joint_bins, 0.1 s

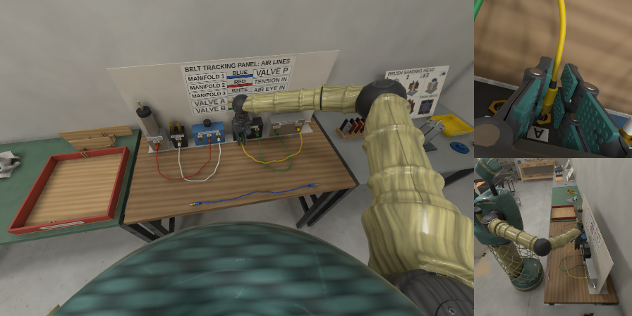R joints 89 28 69 90 -91 -69 56, 788 -58 67, 1 0 -100, -11 99 -1, 14. Torso joints 785. Base. Head -3 53. Camera 124 -4 785, 60 -3 -80, -5 -100 0

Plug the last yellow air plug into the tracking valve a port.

128 127 128 126 129 128 127 1 128 128 128 128 128 128
